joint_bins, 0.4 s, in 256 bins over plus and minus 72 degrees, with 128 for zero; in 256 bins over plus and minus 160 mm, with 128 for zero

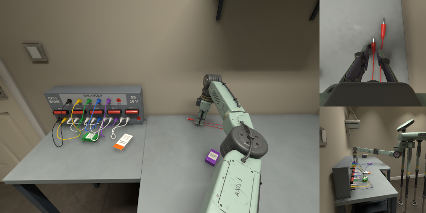R joints 27 94 -79 45 90 -99 -69, 911 -35 32, 1 9 -100, 100 -4 0, 22. Torso joints 565. Base. Camera 242 24 517, 82 23 -53, 27 -96 0

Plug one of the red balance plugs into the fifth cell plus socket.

128 126 128 129 127 129 128 47 128 128 128 128
